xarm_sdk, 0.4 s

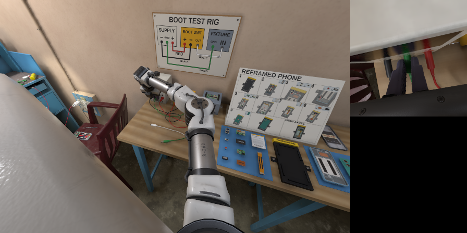R 729 571 53, 45 13 -88, 31 -95 1, 10. Base. Camera 235 50 544, 59 44 -68, 60 -80 0
arm.set_servo_cartesian([728.8, 571.0, 53.0, 179.1, -28.3, 18.3])
arm.set_gripper_position(79)
base.move(0.0, 0.0, 0.0)

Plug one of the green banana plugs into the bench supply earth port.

arm.set_servo_cartesian([729.4, 571.6, 53.0, 179.1, -28.3, 18.3])
arm.set_gripper_position(156)
base.move(0.3, 0.1, 0.0)
